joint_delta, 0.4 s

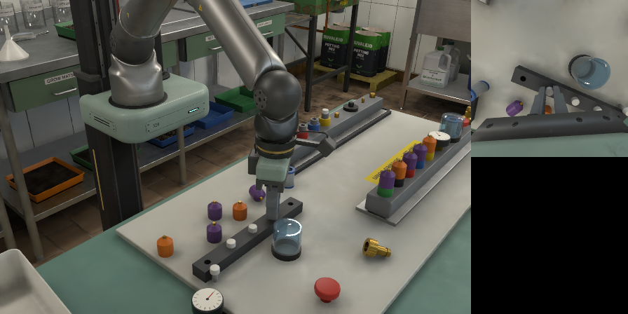R joints 17 49 4 74 -3 57 -42, 655 -161 50, 0 0 -100, 50 -87 0, 14. Torso joints 529. Camera 1079 -722 542, -59 65 -48, 74 68 0

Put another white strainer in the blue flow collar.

R472433503552502514531486
